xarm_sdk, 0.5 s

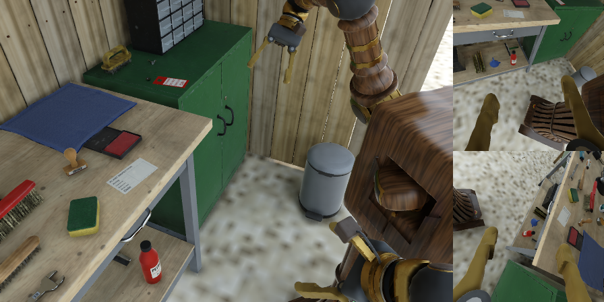R 252 -438 1130, 56 36 -75, 79 -51 34, 95. L 412 105 1092, 15 -74 -65, -79 -49 38, 100. Camera 672 351 1601, -26 -71 -65, -94 35 0
right.set_servo_cartesian([252.1, -437.7, 1130.3, 155.3, -34.6, 72.1])
right.set_gripper_position(807)
left.set_servo_cartesian([412.2, 105.2, 1092.0, 150.1, -41.0, -37.4])
left.set_gripper_position(850)

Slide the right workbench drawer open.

right.set_servo_cartesian([351.4, -416.1, 1054.7, 161.7, -17.8, 87.2])
right.set_gripper_position(765)
left.set_servo_cartesian([412.3, 105.2, 1091.9, 150.1, -41.0, -37.4])
